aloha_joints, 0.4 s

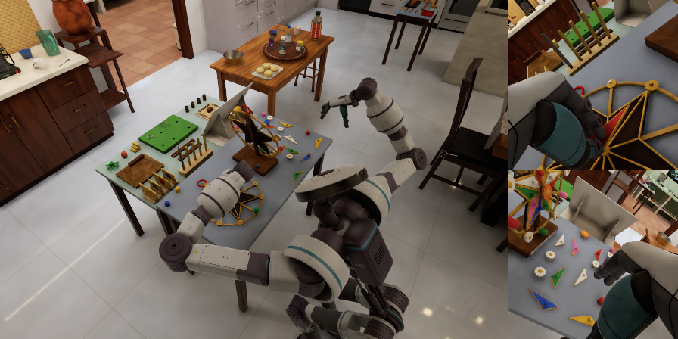R joints -8 71 90 117 91 -98 8, 442 -626 1090, 0 0 -100, 100 0 0, 119, tips 21 -14 152, 30 130 154, 6 130 155. L joints 124 31 -84 120 54 -90 82, 687 -42 888, 0 -1 -100, -100 8 0, 0, tips 22 -47 153, 34 -66 154, 9 -69 154. Torso joints 276. Base. Camera -61 690 2085, 44 -54 -71, -79 -62 -2
[2.168, 0.544, -1.467, 2.093, 0.944, -1.575, 1.438, 0.00, 0.022, -0.047, 0.153, 0.034, -0.066, 0.154, 0.009, -0.069, 0.154, -0.135, 1.243, 1.564, 2.045, 1.590, -1.718, 0.147, 1.00, 0.021, -0.014, 0.152, 0.030, 0.130, 0.154, 0.006, 0.130, 0.155, 0.276, 0.000, 0.000, 0.000]

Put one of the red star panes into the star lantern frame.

[2.149, 0.383, -1.507, 2.009, 0.870, -1.772, 1.725, 0.00, 0.023, -0.057, 0.150, 0.033, -0.062, 0.153, 0.008, -0.065, 0.152, -0.137, 1.241, 1.561, 2.047, 1.589, -1.715, 0.148, 1.00, 0.021, -0.014, 0.152, 0.030, 0.130, 0.154, 0.006, 0.130, 0.155, 0.277, 0.000, 0.000, 0.000]
